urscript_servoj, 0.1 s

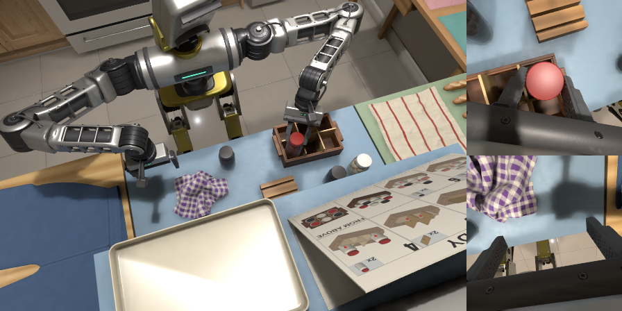R joints 118 55 -102 128 -71 89 -109, 327 -187 981, 0 0 -100, 0 -100 0, 110. L joints 85 92 -77 142 87 -69 22, 344 264 953, 41 -24 -88, -50 -87 0, 47. Torso joints 351. Base. Camera 713 -22 1849, -38 7 -92, 28 96 -4
servoj([2.0654, 0.9589, -1.7883, 2.2387, -1.2328, 1.5498, -1.8957]) # right
rq_move(0) # right
servoj([1.4894, 1.6061, -1.3371, 2.4747, 1.5141, -1.1980, 0.3822]) # left
rq_move(147) # left
set_torso([0.351])
set_base([0.000, 0.000, 0.0000])

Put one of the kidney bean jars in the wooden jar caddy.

servoj([2.0655, 0.9595, -1.7883, 2.2395, -1.2330, 1.5497, -1.8955]) # right
servoj([1.4781, 1.6088, -1.3444, 2.4769, 1.4999, -1.1846, 0.3828]) # left
rq_move(168) # left
